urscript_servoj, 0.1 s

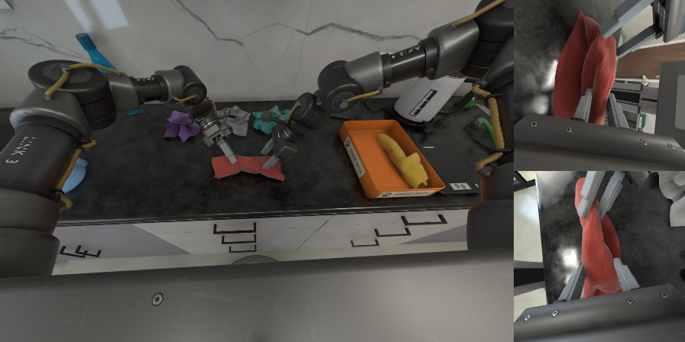R joints 111 24 -125 115 -28 8 91, 473 -53 75, -1 51 -86, 100 0 -1, 52. L joints 92 14 -112 70 -62 65 77, 480 56 68, -66 -51 -56, -65 0 76, 26. Torso joints 693. Base. Head -3 56. Camera 121 -4 527, 56 -3 -83, -5 -100 0
servoj([1.9307, 0.4242, -2.1800, 2.0097, -0.4940, 0.1315, 1.5849]) # right
rq_move(135) # right
servoj([1.6077, 0.2443, -1.9497, 1.2164, -1.0854, 1.1343, 1.3423]) # left
rq_move(195) # left
set_torso([0.693])
set_base([0.000, 0.000, 0.0000])
set_head([-0.0536, 0.9790])

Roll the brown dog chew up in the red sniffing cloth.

servoj([1.9381, 0.4260, -2.1821, 2.1040, -0.4959, -0.0770, 1.5543]) # right
servoj([1.6074, 0.1487, -2.1049, 1.0674, -1.0877, 1.3804, 1.2966]) # left
rq_move(204) # left
